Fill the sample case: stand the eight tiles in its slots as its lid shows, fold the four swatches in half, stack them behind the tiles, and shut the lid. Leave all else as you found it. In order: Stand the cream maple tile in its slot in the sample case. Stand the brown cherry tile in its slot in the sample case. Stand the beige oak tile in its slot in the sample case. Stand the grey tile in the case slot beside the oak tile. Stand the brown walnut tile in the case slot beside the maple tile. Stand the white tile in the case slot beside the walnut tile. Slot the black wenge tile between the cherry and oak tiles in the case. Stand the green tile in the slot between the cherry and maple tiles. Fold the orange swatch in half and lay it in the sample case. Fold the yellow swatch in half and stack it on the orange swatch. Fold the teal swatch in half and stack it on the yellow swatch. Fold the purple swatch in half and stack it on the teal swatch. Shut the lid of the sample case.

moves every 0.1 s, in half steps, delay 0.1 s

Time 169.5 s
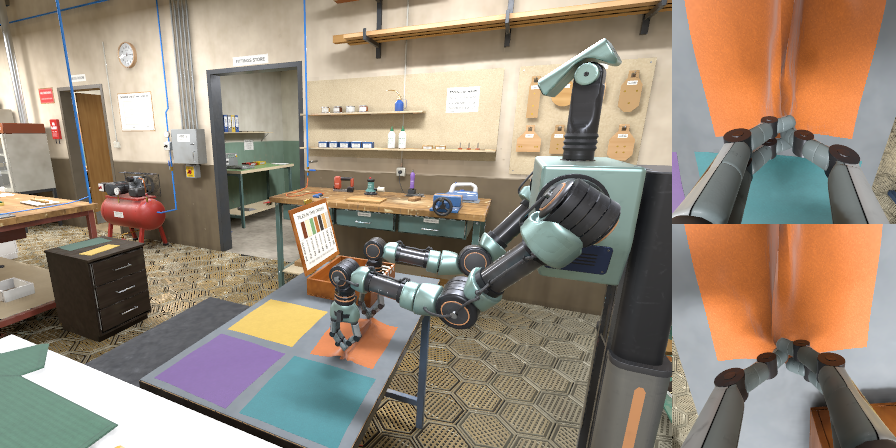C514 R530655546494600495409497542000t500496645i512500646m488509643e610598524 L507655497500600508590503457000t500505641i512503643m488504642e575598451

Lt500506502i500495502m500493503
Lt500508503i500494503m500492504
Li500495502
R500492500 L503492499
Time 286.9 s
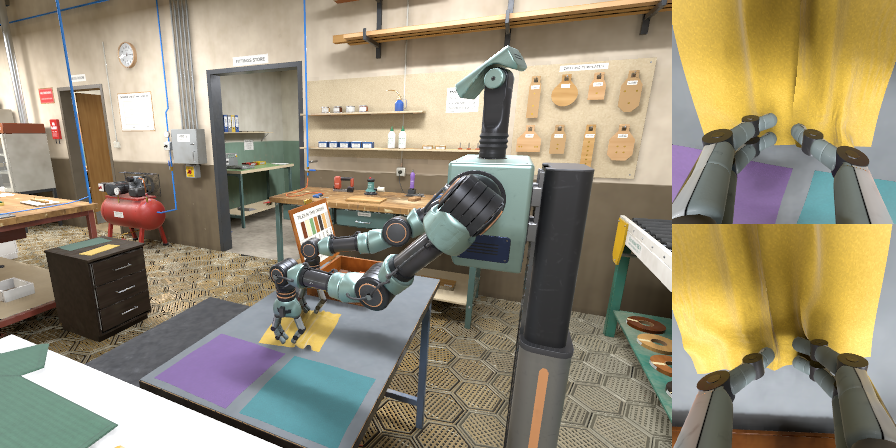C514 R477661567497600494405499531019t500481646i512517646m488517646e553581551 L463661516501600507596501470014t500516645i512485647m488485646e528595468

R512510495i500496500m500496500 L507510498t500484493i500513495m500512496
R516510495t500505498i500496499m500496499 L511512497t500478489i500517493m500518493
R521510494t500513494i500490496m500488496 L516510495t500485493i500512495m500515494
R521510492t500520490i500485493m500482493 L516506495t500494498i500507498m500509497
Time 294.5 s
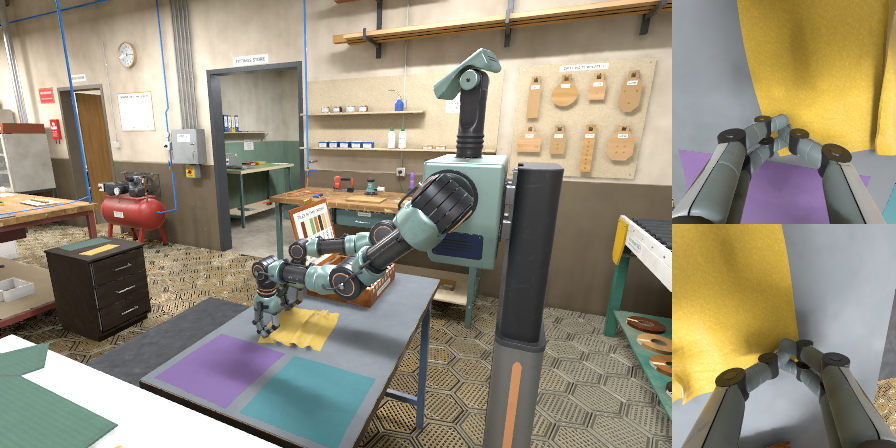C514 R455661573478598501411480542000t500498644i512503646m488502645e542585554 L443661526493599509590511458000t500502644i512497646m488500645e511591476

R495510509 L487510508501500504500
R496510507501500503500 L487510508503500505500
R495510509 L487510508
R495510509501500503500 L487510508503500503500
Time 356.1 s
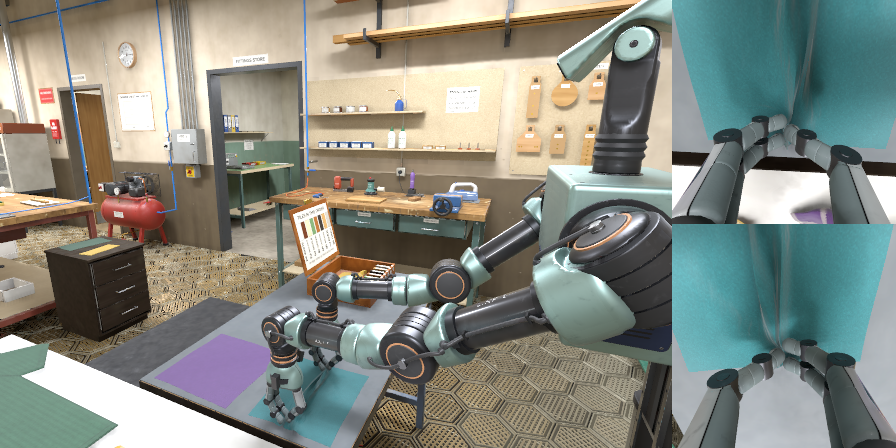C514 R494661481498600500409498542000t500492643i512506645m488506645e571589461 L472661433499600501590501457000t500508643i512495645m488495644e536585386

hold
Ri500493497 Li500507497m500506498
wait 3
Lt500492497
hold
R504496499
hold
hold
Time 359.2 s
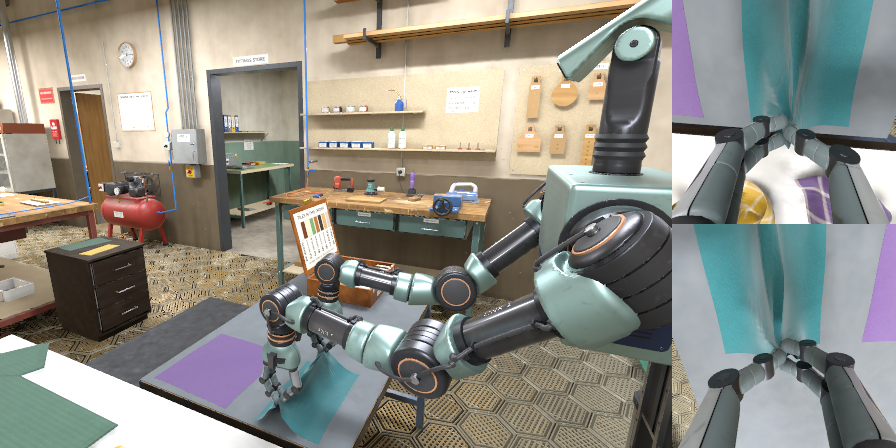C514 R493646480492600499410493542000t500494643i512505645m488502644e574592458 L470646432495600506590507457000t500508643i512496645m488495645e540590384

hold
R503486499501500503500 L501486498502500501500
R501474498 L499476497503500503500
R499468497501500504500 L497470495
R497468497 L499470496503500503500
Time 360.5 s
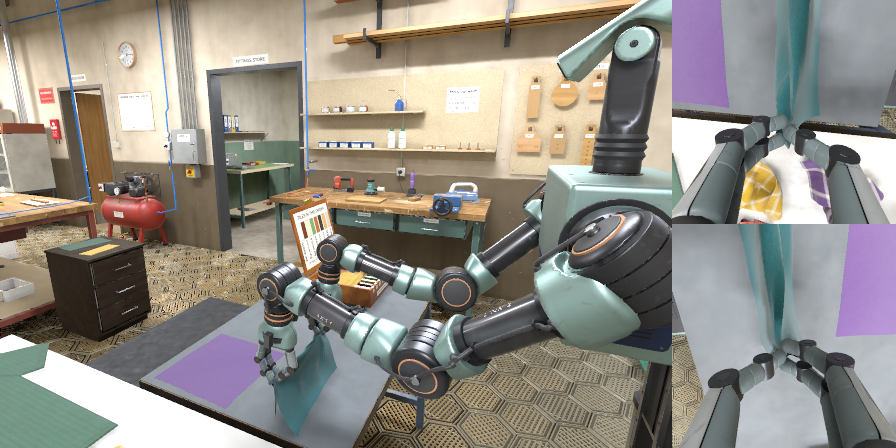C514 R490631480485599500410486542000t500494643i512505645m488502644e573591456 L467631431490599511590514458000t500508643i512496645m488495645e540590384

R500470500499500504500 L498470499503500503500
R497468501 L497470501
R499470502501500504500 L497470501503502503500
R499470502 L497470501
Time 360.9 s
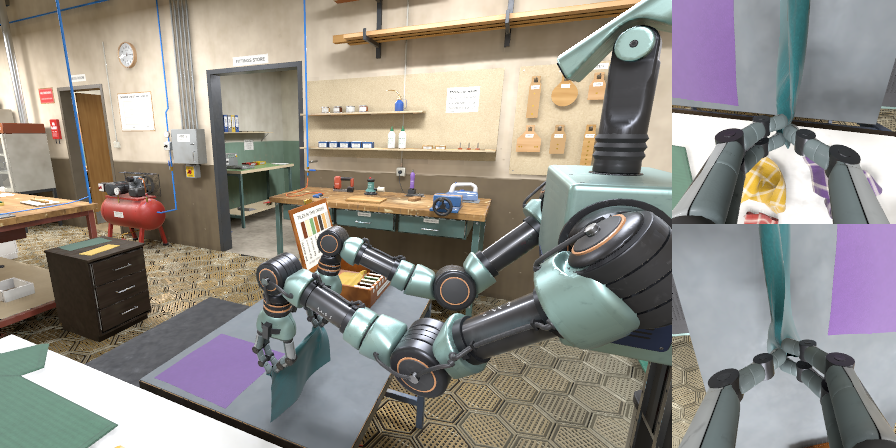C514 R489625480483598500411484542000t500494643i512505645m488502644e572590457 L466625432489598513589516458000t500508643i512496645m488495645e539590385

R500470500501500504500 L498470499504500501500
R497468501 L498468499503500503500
R497468501501500504500 L498470499503500503500
R497470501 L499472502
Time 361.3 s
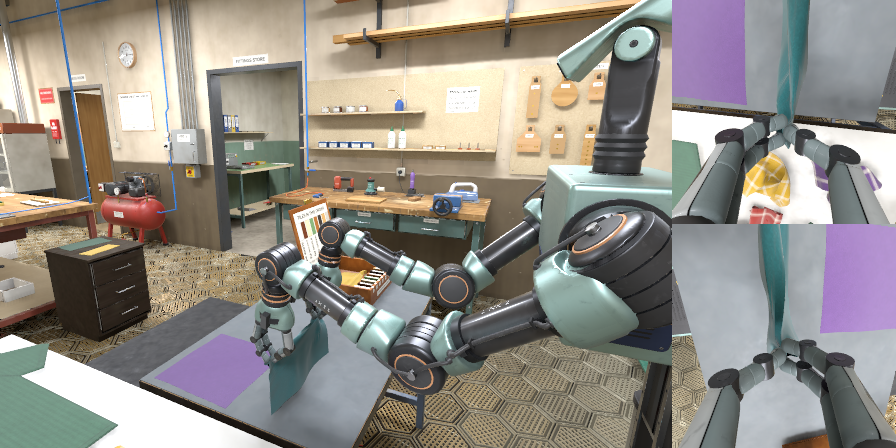C514 R489619481480598500411482542000t500494643i512505645m488502644e571589457 L466620432487598515589518458000t500508643i512496645m488495645e539589385

R499470502499498504500 L497470501503500503500
R499470502499498504500 L497468501
R499470502501500504500 L498468499503500503500
R498470499 L500470500
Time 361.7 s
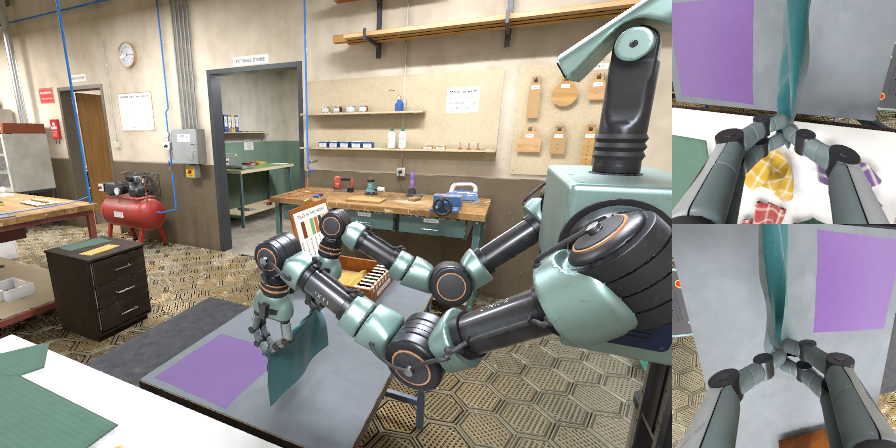C514 R488614481477597500411479541000t500494643i512505645m488502644e570588457 L465614432485597517588521458000t500508643i512496645m488495645e537587386

R498470499501500504500 L498472499504500501500
R497470501 L497472501
R500482500 L500480500501500503500
R502492501
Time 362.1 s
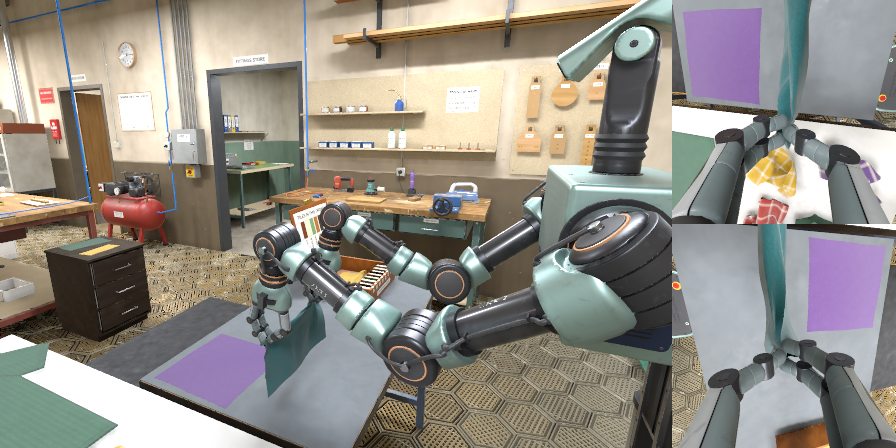C514 R487609481476597500412478541000t500494643i512505645m488502644e569586458 L464609433484597519588522459000t500508643i512496645m488495645e536586386

L503498499
hold
hold
hold
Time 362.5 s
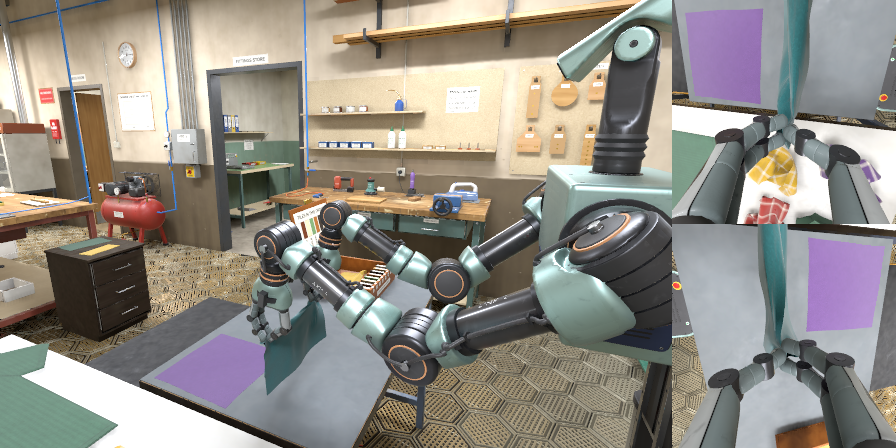C514 R487609482476597500412478541000t500494643i512505645m488502644e569586458 L464609433484597519588523459000t500508643i512496645m488495645e536586386

hold
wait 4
B500499500
B502494500
B504488500
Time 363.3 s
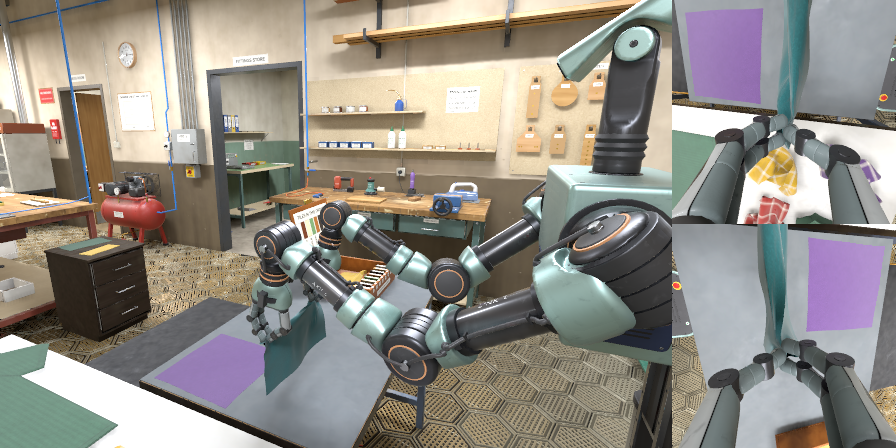C514 R487609482476597500412478541000t500494643i512505645m488502644e569587459 L464609433484597519588523459000t500508643i512496645m488495645e537586387

B506481500
B507474499
B509467499
B511461499
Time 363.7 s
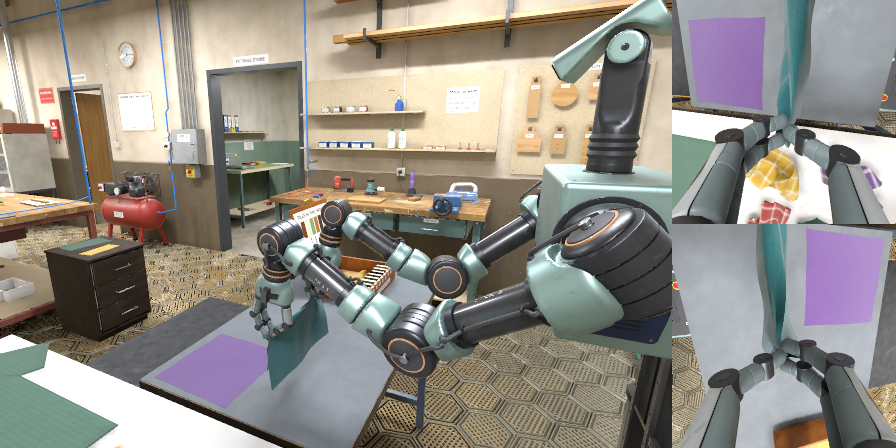C514 R488609490476597501412478542000t500494643i512505645m488502644e571586469 L465609442484597519588523459000t500508643i512496645m488495645e538586397

B513456500
B514451499
B515447499
B516443499
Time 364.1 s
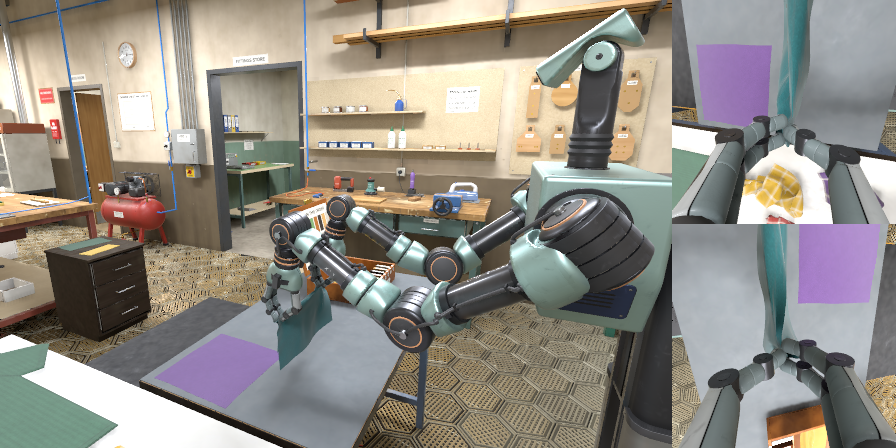C514 R491609510476597500412478542000t500494643i512505645m488502644e574586489 L468609461484597519588523458000t500508643i512496645m488495645e541586418

B518438499
B519435499
B519432498
B520429498
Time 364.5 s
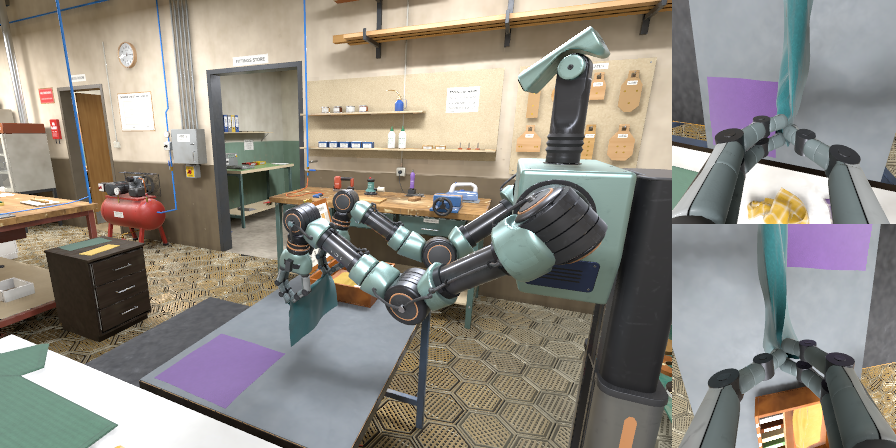C514 R496609537476597500412478542000t500494643i512505645m488502644e578586517 L472609489484597519588523458000t500508643i512496645m488495645e545586446

B521428499
B522426499
B521425499
B521426498
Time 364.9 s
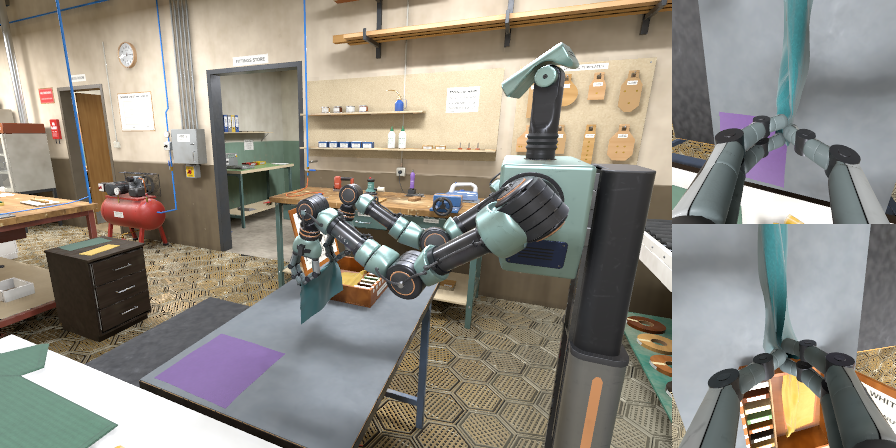C514 R501609569476597501412478542000t500494643i512505645m488502644e583586548 L477609520484597519588523458000t500508643i512496645m488495645e550586477

B521426498
B521428499
B519431499
B519432499
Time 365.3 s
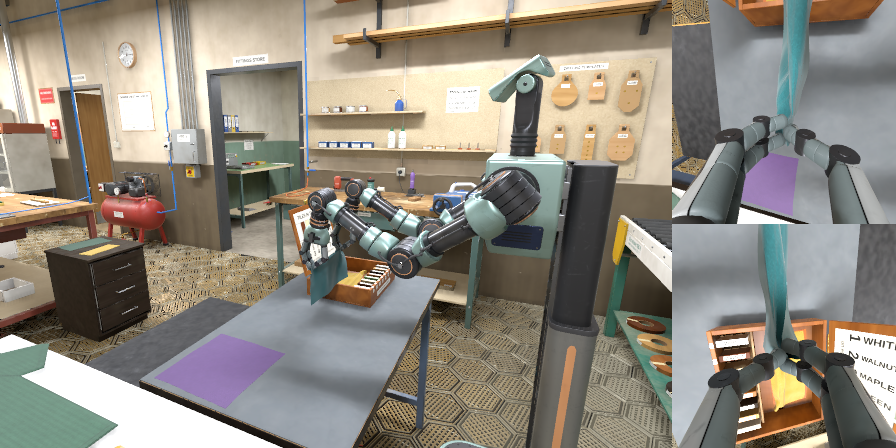C514 R506609601476597500412478543000t500494643i512505645m488502644e588587579 L482609552484597519588523457000t500508643i512496645m488495645e554586508

B518436499
B518440499
B516445499
B515449499
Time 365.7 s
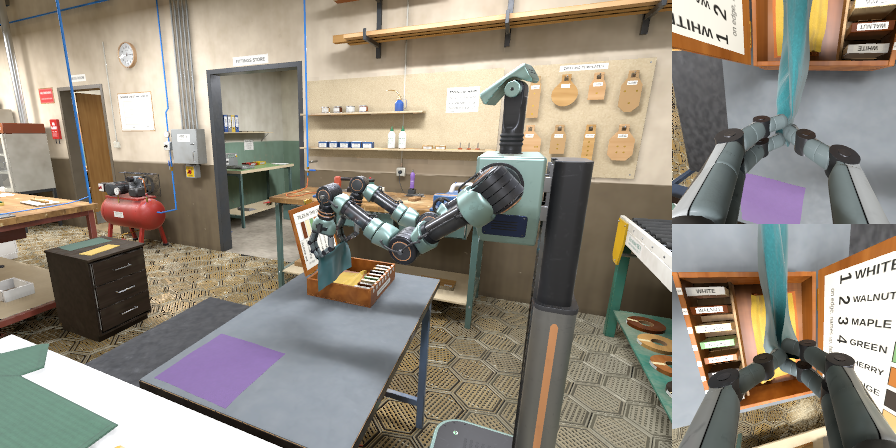C514 R511609628476597500413478543000t500494643i512505645m488502644e593587605 L487609580484597519587523457000t500508643i512496645m488495645e559586534

B513453499
B512459499
B510465499
B508471499
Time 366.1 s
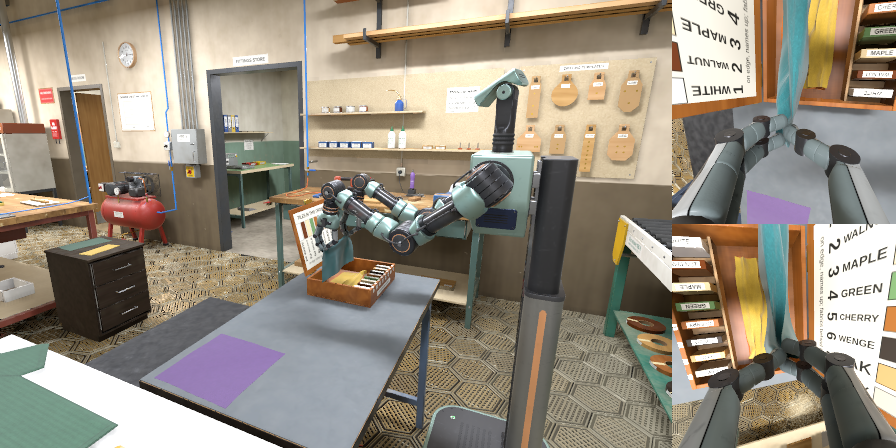C514 R514609647476597500413478543000t500494643i512505645m488502644e596587623 L490609599484597519587523457000t500508643i512496645m488495645e561586552

B506477500
B505484500
B503491500
hold
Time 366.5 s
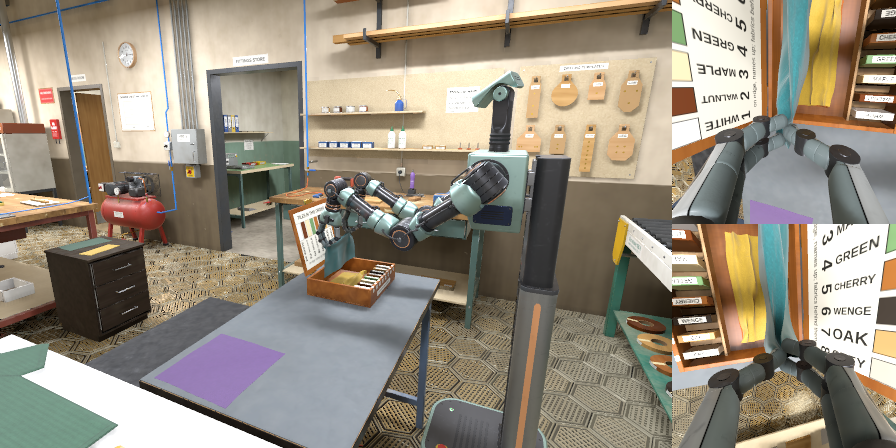C514 R516609656475597500413478543000t500494643i512505645m488501644e597587631 L491609608484597519587523457000t500508643i512496645m488495645e563586560

hold
hold
hold
hold
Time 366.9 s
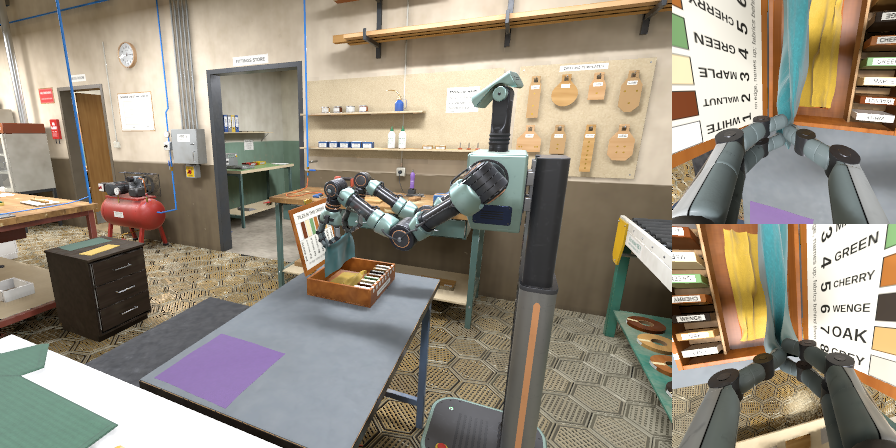C514 R515609656476597501413478543000t500494643i512505645m488501644e597587631 L491609608484597519587523457000t500508643i512496645m488495645e563586560

hold
hold
hold
hold
